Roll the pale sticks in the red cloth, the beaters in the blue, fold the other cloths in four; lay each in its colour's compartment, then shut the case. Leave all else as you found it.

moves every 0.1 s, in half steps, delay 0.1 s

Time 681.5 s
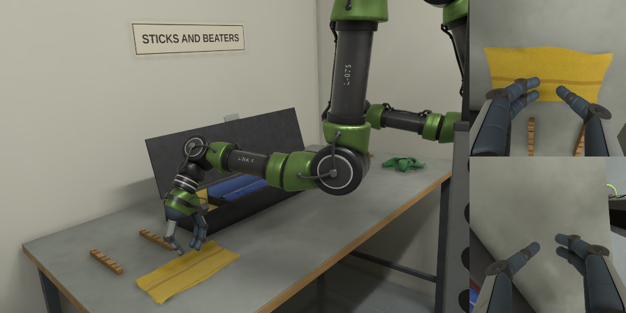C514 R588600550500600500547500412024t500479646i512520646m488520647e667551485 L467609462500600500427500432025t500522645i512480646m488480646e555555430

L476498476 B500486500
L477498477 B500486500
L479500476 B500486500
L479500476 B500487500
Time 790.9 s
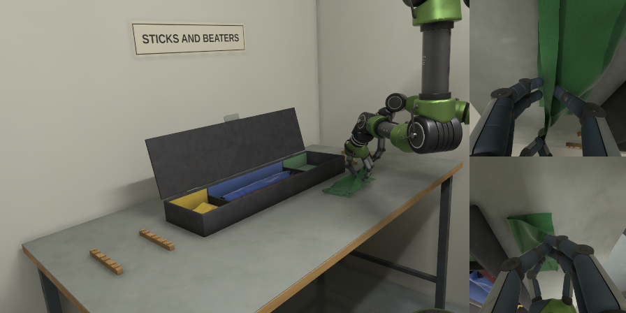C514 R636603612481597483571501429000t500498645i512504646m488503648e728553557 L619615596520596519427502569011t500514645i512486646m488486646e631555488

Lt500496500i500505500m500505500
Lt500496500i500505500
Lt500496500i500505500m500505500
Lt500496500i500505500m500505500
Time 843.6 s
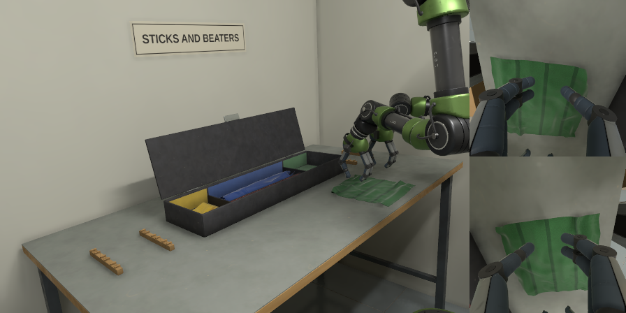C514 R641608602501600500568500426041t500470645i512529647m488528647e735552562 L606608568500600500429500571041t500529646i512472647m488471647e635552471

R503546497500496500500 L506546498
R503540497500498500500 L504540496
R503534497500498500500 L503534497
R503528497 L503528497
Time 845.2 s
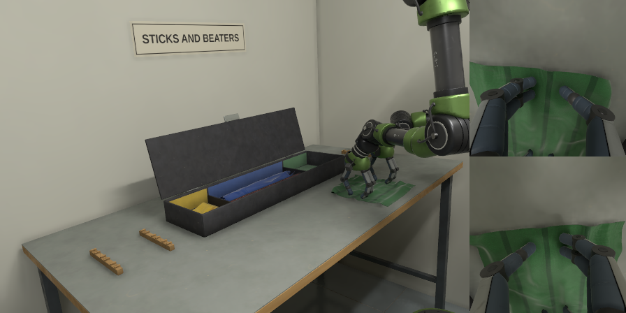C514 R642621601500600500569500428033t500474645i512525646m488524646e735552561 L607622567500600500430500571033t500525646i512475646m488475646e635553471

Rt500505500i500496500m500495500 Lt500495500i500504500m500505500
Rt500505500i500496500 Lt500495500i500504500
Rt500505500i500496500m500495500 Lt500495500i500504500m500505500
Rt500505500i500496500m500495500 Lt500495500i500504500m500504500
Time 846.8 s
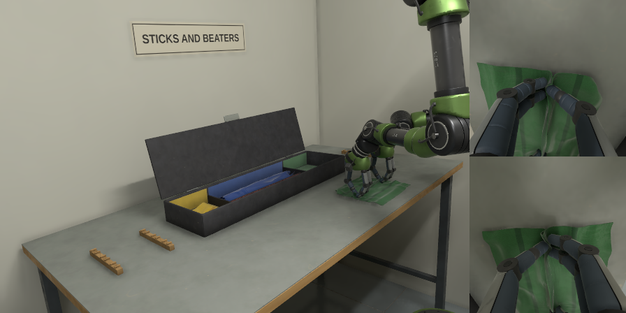C514 R642621601500600500569500428000t500493646i512508646m488506647e735552561 L607621567500600501430500572000t500507647i512491647m488491648e635552470

R501504499t500501499i500495500m500499499 Li500507499m500507499
Ri500494500 L500504500i500506499m500507499
Rt500503499i500496499m500497499 Lt500497499i500502499m500502499
Rt500514494i500491496m500489496 Lt500486493i500509495m500509495
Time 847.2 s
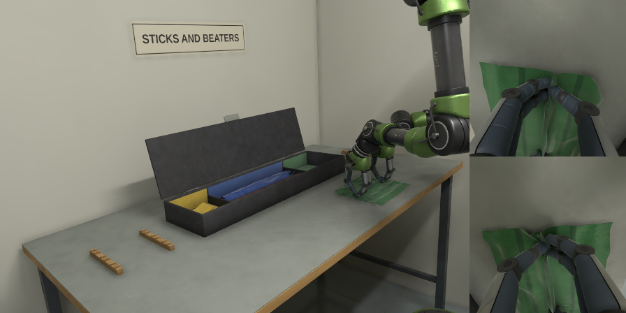C514 R642621601500600500569500428000t500491646i512505647m488506647e735552561 L607621567500600500430500572000t500510646i512495647m488495647e635552470

Rt500524487i500484491m500481491 Lt500476487i500517491m500517491
Rt500531480i500478487m500475486 Lt500470481i500523487m500523487
Li500522488
Rt500529481m500476487
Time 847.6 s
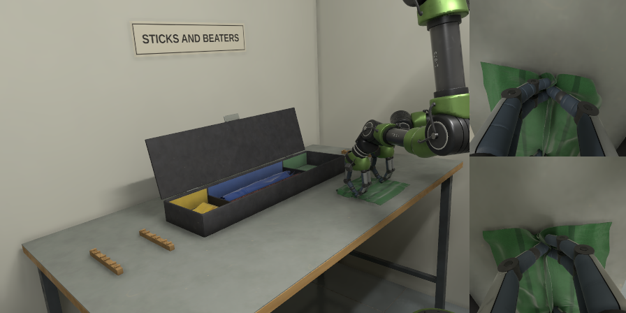C514 R642621601500600500569500428000t500493646i512504646m488504647e735552562 L607622567500600501430500572000t500507645i512497646m488496646e635552471

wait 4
R501500501 L500500497
R501496501 L500494497
R500490500 L500488497
R501484499 L500482497
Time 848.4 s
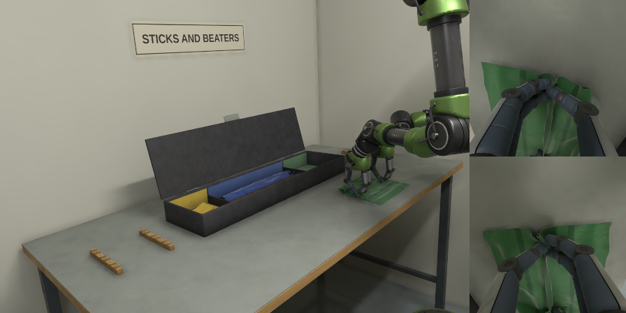C514 R642621601500600500569500428000t500493645i512504646m488504647e735552561 L607621567500600500430500572000t500507645i512497646m488496646e635552470

R501478499 L500480497t500473483
R501478499 L501478499
R501476499 L501478499
R501478499 L500478500
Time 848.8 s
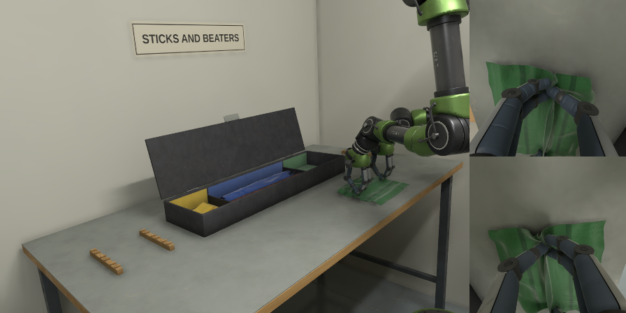C514 R642618601500600500569500428000t500493645i512504646m488504647e735552561 L607618567500600500430500572000t500507645i512497646m488496646e635552470

R503478500 L499478499
R500478500 L499478499
R500482500 L500482497
R501486499 L501486499
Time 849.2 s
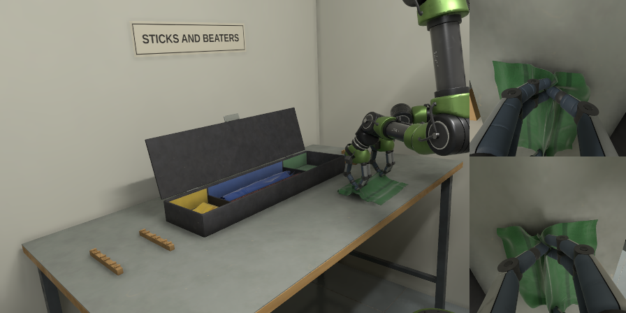C514 R642614601500600500569500428000t500493645i512504646m488504647e736552561 L607614567500600500430500572000t500507645i512497646m488496646e635552470

hold
R503496500
hold
hold
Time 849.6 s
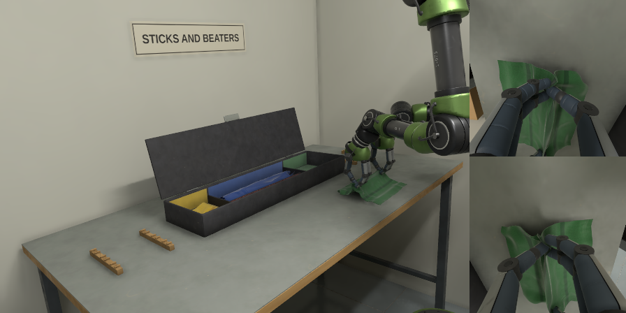C514 R642613601500600500569500428000t500493645i512504646m488504647e736552561 L607613567500600500430500572000t500507645i512497646m488496646e635552470

hold
R500494500 L499494499
R501488499 L499488499
R501480499 L499480499
R501474499 L501474499
R501470499 L501470499
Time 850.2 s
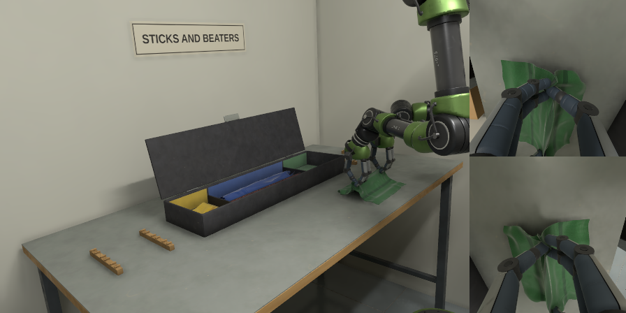C514 R642611601500600500569500428000t500493645i512504646m488504647e736552561 L607611567500600500430500572000t500507645i512497646m488496646e635552470

R501468499 L501468499
R501468499 L501468499
R501468499 L501468499
R501468499 L500468500
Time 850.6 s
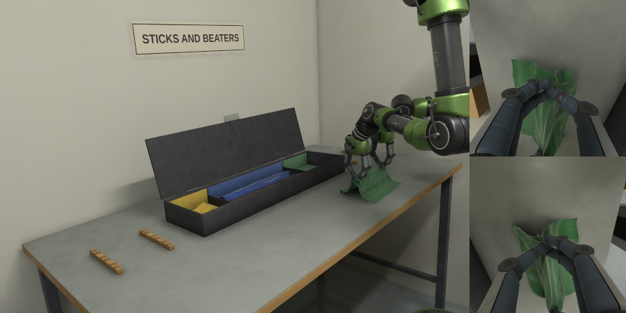C514 R642606601500600500569500428000t500493645i512504646m488504647e736552561 L607606567500600500430500572000t500507645i512497646m488497646e635552469

R501468499 L500468500
R500468500 L499468499
R500468500 L499468499
R500468500 L500468497
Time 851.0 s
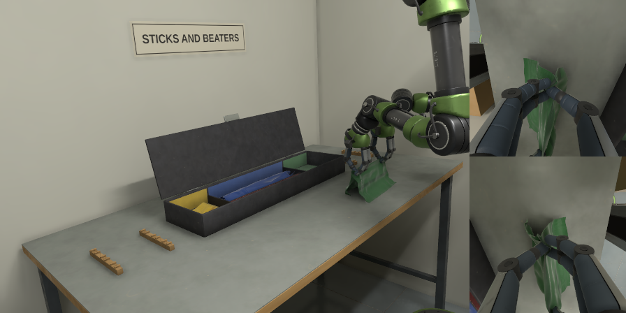C514 R642600601500600500569500428000t500493645i512504646m488504647e736552561 L607600567500600500430500572000t500507645i512497646m488497646e635552470

R501468499 L500468500
R501468499 L501468499
R501468499 L500468500
R501468499 L501468499
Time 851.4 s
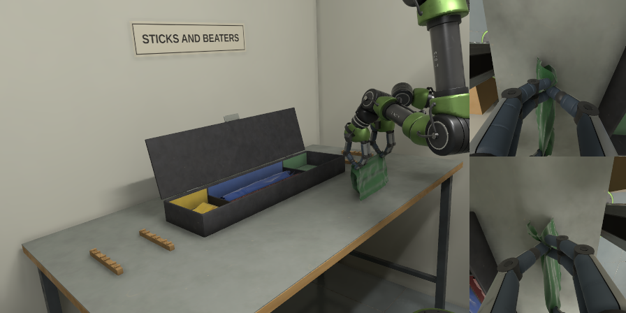C514 R642594601500600500569500428000t500493645i512504646m488504647e735552562 L607594567500600500430500572000t500507645i512497646m488497646e635552471

R501468499 L500468500
R501468499 L501468499
R501468499 L501468499
R501472499 L500472497
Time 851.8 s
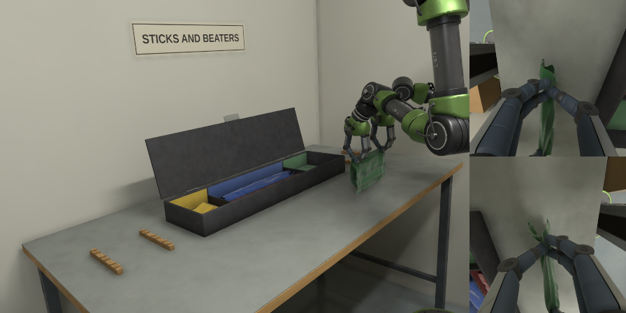C514 R642589601500600500569500428000t500493645i512504646m488504647e734552562 L607589567500600500430500572000t500507645i512497646m488497646e635553472

R500478500 L500480500
L500488500
hold
R501498499
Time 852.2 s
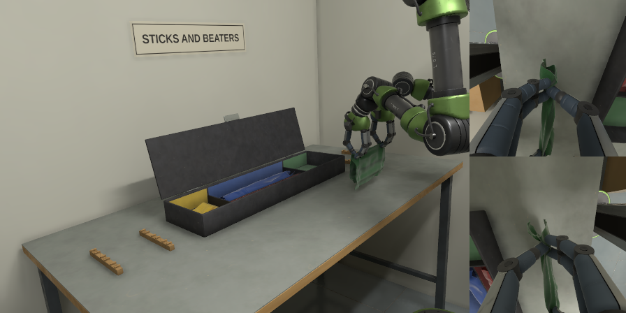C514 R642586601500600500569500428000t500493645i512504646m488504647e733553562 L607586567500600500430500572000t500507645i512497646m488497646e634553473

hold
hold
hold
hold
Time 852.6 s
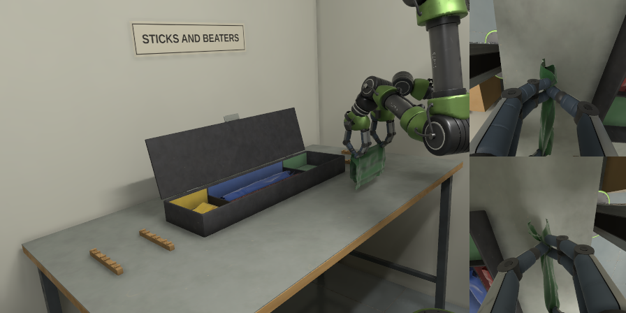C514 R642586601500600500569500428000t500493645i512504646m488504647e733553562 L607586567500600500430500572000t500507645i512497646m488497646e634553473

R503498500
hold
hold
hold
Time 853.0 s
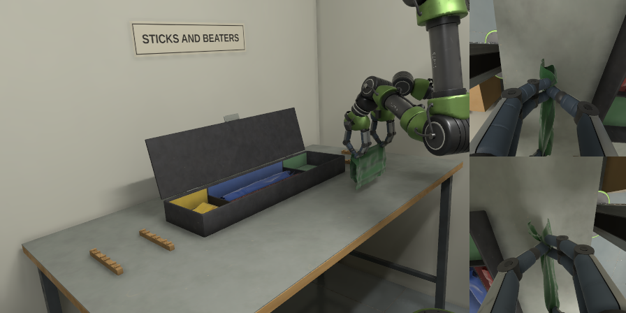C514 R642586601500600500569500428000t500493645i512504646m488504647e733553562 L607586567500600500430500572000t500507645i512497646m488497646e634553473

hold
R506502492 L506500492
R514504485 L512504484
R523506474 L523508474
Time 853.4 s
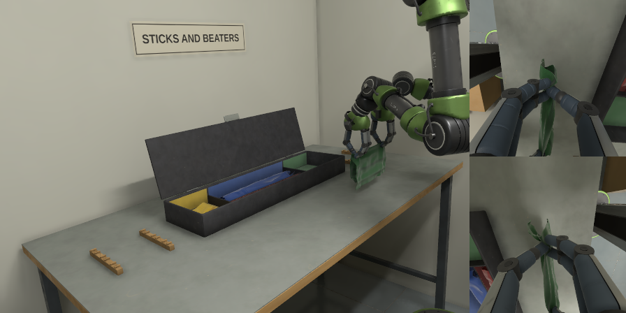C514 R642586601500600500569500428000t500493645i512504646m488504647e733553562 L607586567500600500430500572000t500507645i512497646m488497646e634553473

R530508468 L529510466
R536512463 L533512462
R536512463 L535512461
R536512463500502500500 L535514461
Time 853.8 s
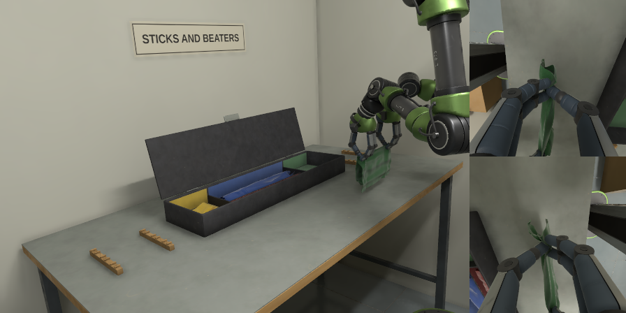C514 R647587595500600500569500428000t500493645i512504646m488504647e742550562 L612588562500600500430500572000t500507645i512497646m488497646e633551464

R536512463 L533512462
R536514463 L533514462
R533514465 L532514464
R527518473 L526518472
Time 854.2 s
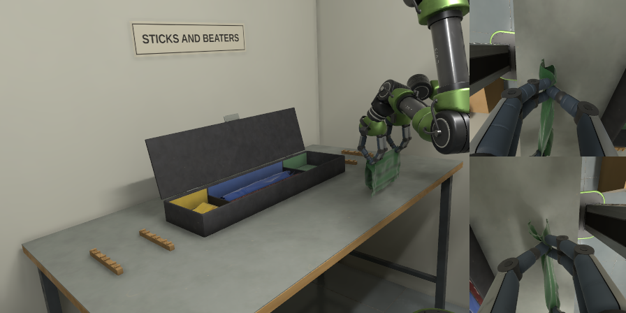C514 R653590589500600500569500427000t500493645i512504646m488504647e751547564 L618590555500600500430500572000t500507645i512497646m488497646e630548457

R517524483 L515524484
R504526496 L501526499
R494526508 L491528508
R486526515 L485524516
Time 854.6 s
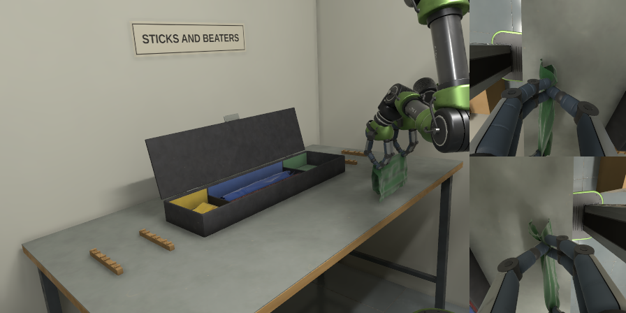C514 R656594586500600500569500427000t500493645i512504646m488504647e753546565 L620594553500600500430500572000t500507645i512497646m488497646e629547455

R482524519500502500500 L482524519
R479520521 L479518521
R477514526 L476516524
R476512527 L474510525
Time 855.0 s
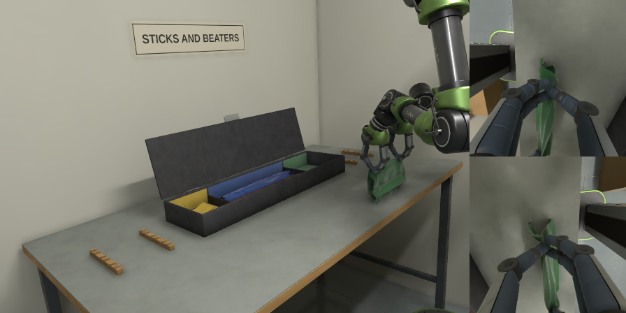C514 R653598589500600500568500427000t500493645i512504646m488504647e749547563 L617598556500600500430500572000t500507645i512497646m488497646e632548458

R474508528 L474508528
R476506530 L473506530
R473504530 L473506530
R473506530 L473506530
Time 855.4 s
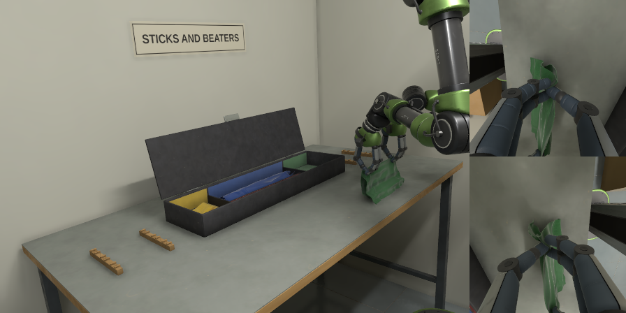C514 R649599594500600500568500427000t500493645i512504646m488504647e745549562 L613599561500600500430500572000t500507645i512497646m488497646e634550462

R473506530 L473506527
R474508528500500500500 L473506527500500500500
R474508528499500499500 L473508527499500499500
R474510528497500497500 L474510528497500497500
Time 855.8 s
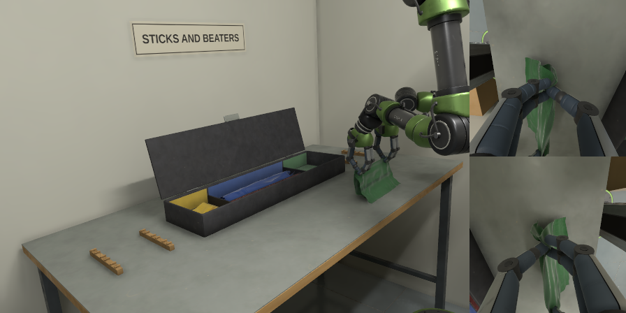C514 R643600599500600500568500427000t500493645i512504646m488504647e737552561 L608601566501600500430500572000t500507645i512497646m488497646e635552470

R474512528496500496500 L474514528495500497500
R476516527496500496500 L476516527495500497500
R476516527495500494500 L474516525493500495500
R477518526493500495500 L476518524495500494500
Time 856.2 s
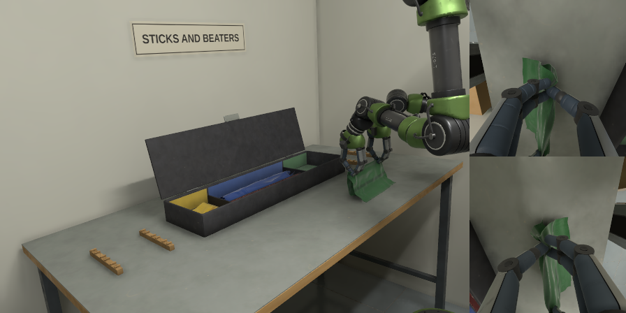C514 R639603604503600497568496427000t500493645i512504646m488504647e729554563 L603603571503600497431504572000t500507645i512497646m488497646e635554478

R477518526492500494500 L474518525493500493500
R477520526492500494500 L476520524493500493500
R476520527493500493500 L476520524492500494500
R477520526493500493500 L476520524492500494500
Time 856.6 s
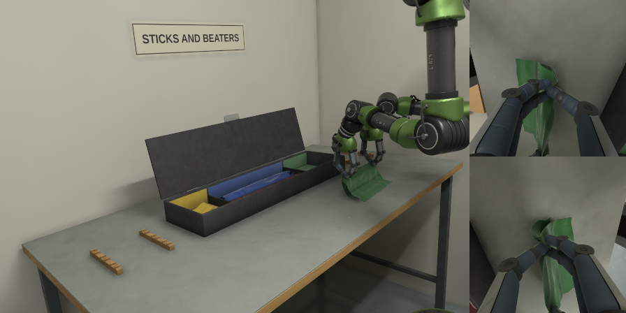C514 R635606608506600493568491427000t500493645i512504646m488504647e723555564 L599606575507600494431509572000t500507645i512497646m488497646e634555484

R479518524493500493500 L477518526492500494500
R480518523493500493500 L480518523492500494500
R482518522492500494500 L480518520492500494500
R482518522491500492500 L482518519493500493500
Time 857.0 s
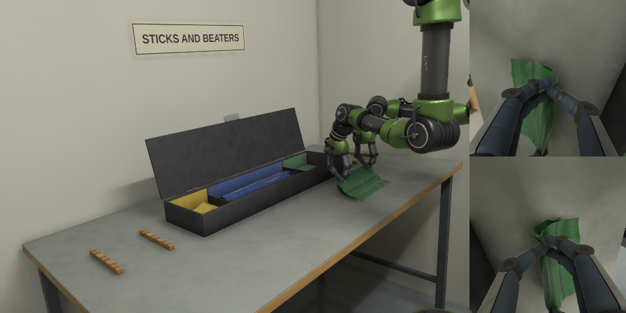C514 R631609612511599489567485428000t500493645i512504646m488504647e714555568 L595610579511599489431516571000t500507645i512497646m488497646e631555492

R483518520491500492500 L482518519492500491500
R482518519492500491500 L483518517491500492500
R485518516493500493500 L483518517491500492500
R485518516493500493500 L485516516492500494500
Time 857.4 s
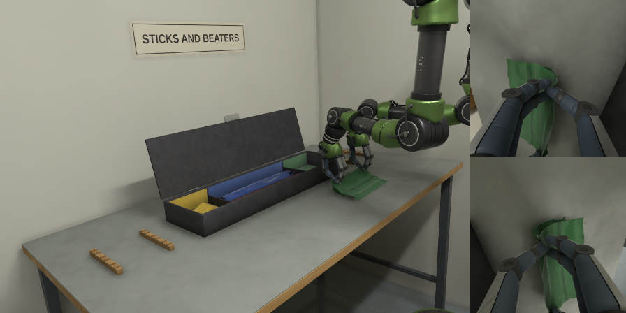C514 R627613616516597483566476429000t500493645i512504646m488504647e705555572 L592614583516597483432524570000t500507645i512497646m488497646e627555501

R486516518492500494500 L484516515493500493500
R485516516491500492500 L485516516493500493500
R486516515491500492500 L485516516493500493500
R488514513493500493500 L488514513492500494500
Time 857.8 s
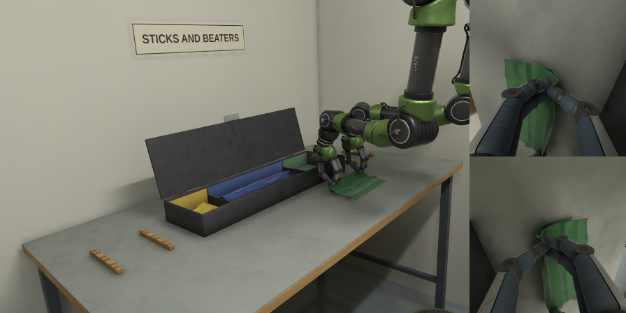C514 R625616619520596479565471430000t500493645i512504646m488504647e701555575 L589616585520596479434529569000t500507645i512497646m488497646e625555506

R491510511496500496500 L490510509493500495500
hold
hold
R501498499500500500500
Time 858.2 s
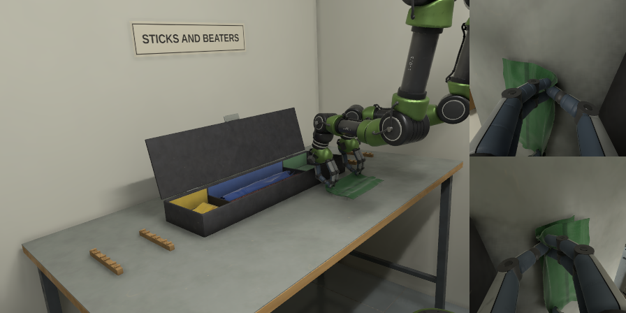C514 R623618621523594475564466431000t500493645i512504646m488504647e696554578 L587619588523594475435534568000t500507645i512497646m488497646e622554511

hold
hold
R503494497499500499500 L503494497
R506488495497500497500 L506488495497500497500
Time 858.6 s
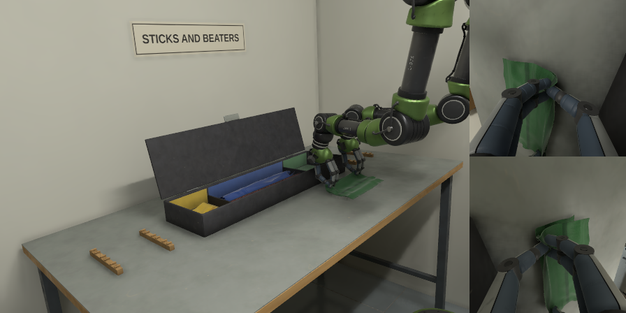C514 R623618621523594475564466431000t500493645i512504646m488504647e696554578 L588618587523594475435534568000t500507645i512497646m488497646e622554511

R510478491496500496500 L509478489496500496500
R515472487495500494500 L512472487495500494500
R515468484495500494500 L514468482493500495500
R517466483492500494500 L515466481492500494500
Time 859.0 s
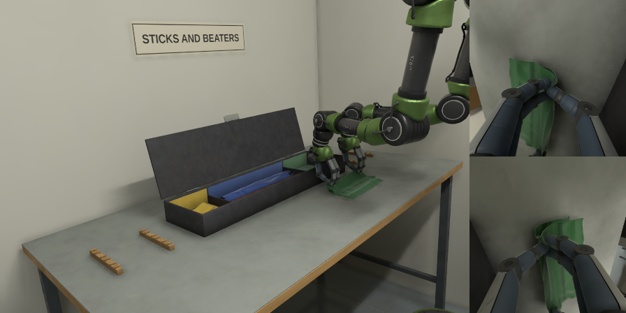C514 R625615619526593473563463432000t500493645i512504646m488504647e696554578 L589615586526593473436537567000t500507645i512497646m488497646e623554511

R515464484492500494500 L515466481492500494500
R515466484492500494500 L515466484493500493500
R515466484493500493500 L515466484492500494500
R517468483493500493500 L517466483492500494500
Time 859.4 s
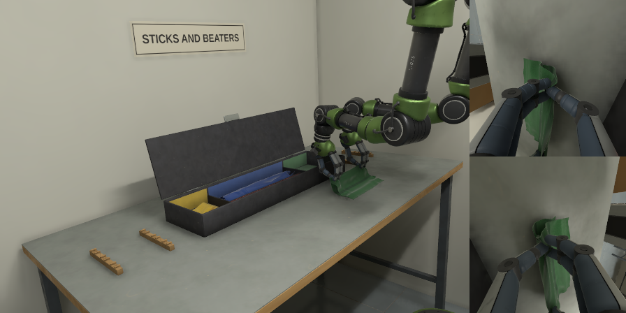C514 R627609616529591469562458434000t500493645i512504646m488504647e697554578 L592609583529591469437542565000t500507645i512497646m488497646e623554510

R518468481493500493500 L517468480492500494500
R520470480493500493500 L518470478493500493500
R521470479495500494500 L520472477495500494500
R523472477493500495500 L520472477495500494500
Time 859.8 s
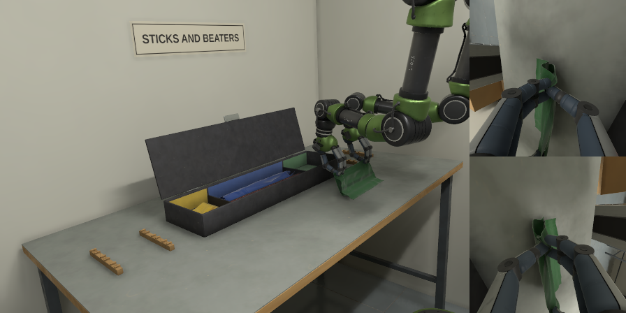C514 R630604614532588466560453435000t500493645i512504646m488504647e697554578 L594605580532588466438547563000t500507645i512497646m488497646e623554510

R524476476493500495500 L521474476493500495500
R523476474492500494500 L523476474492500494500
R524478476493500493500 L524478476492500494500
R521476476493500493500 L524478476492500494500
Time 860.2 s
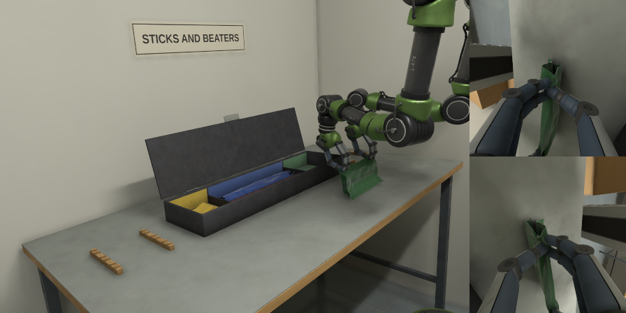C514 R634599609535586462559449438000t500493646i512504646m488504647e699554576 L598600576535586463440551561000t500507645i512497646m488497646e624554508

R524478476493500493500 L524478476495500494500
R523476474495500494500 L523476474495500494500
R524476476495500494500 L523476474495500494500
R523476474495500494500 L523476474492500494500
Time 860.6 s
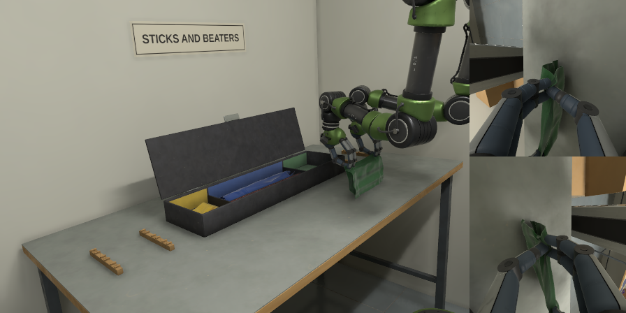C514 R638596605538583460557444439000t500493646i512504646m488504647e701555575 L602596572538583460442555560000t500507645i512497646m488497646e625555506

R523478474492500494500 L523478474492500494500
R521478476492500494500 L521478476492500494500
R520480480 L518480478
R515484484496500496500 L515484484496500496500
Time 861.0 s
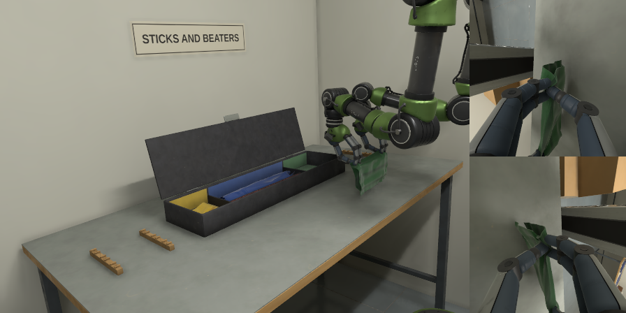C514 R641592601541580457555441441000t500493646i512504646m488504647e702555574 L606592568541580457444559557000t500507645i512497646m488497646e626555504

hold
R506496495 L505496493
hold
hold
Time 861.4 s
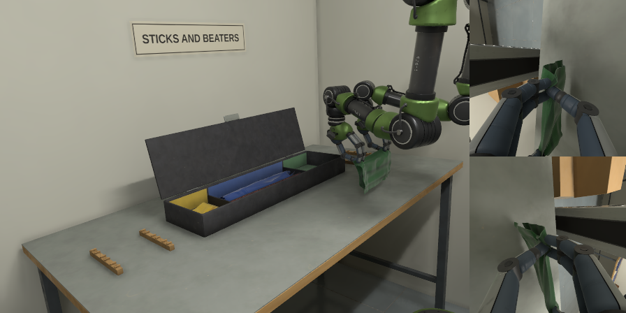C514 R643590599542579455554439442000t500493646i512504646m488504647e703555574 L608590566542579455445561557000t500507645i512497646m488497646e626555504

hold
L501498499
hold
hold
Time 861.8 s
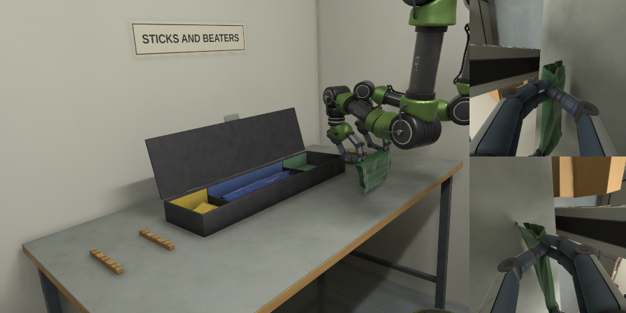C514 R643590599542579455554438442000t500493646i512504646m488504647e703555574 L608590566542579455445562556000t500507645i512497646m488497646e626555504

hold
hold
hold
R506500495 L505500493
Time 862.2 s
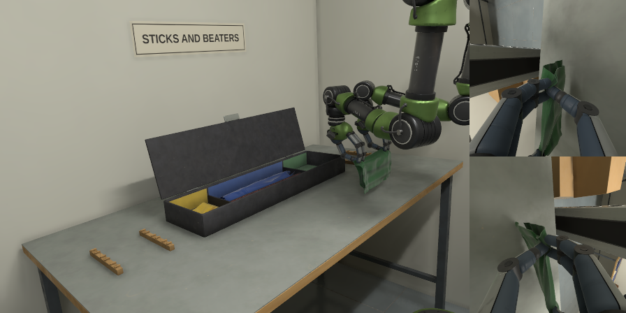C514 R643590599542579455554438442000t500493646i512504646m488504647e703555574 L608590566542579455445562556000t500507645i512497646m488497646e626555504

R511500488 L511502488
R520502480 L518502478
R524502473 L524504473
R527504470 L527504470
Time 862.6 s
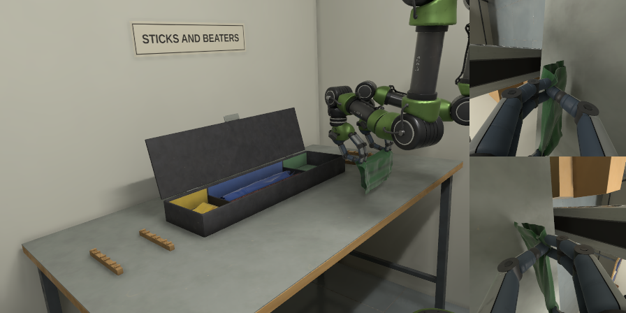C514 R645591597542579455554439442000t500493646i512504646m488504647e705555573 L609591564542579455445562556000t500507645i512497646m488497646e627555502

R529504469 L529504469
R529504469 L529504469
R530504471 L529504469
R529506472 L527506470
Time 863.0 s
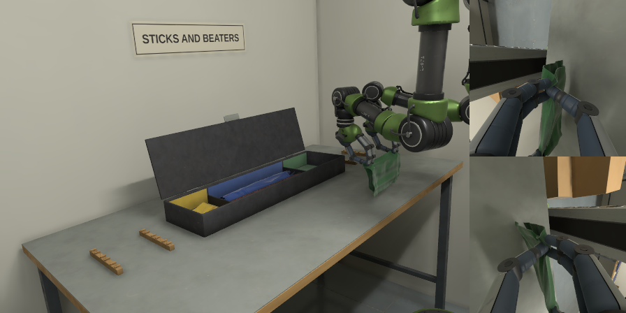C514 R650591592542579455554439442000t500493646i512504646m488504647e712555569 L615592559542579455445561557000t500507645i512497646m488497646e630555495

R527508473 L526508472
R517512483 L515512481
R503518495 L505518493
R494522505 L494522505
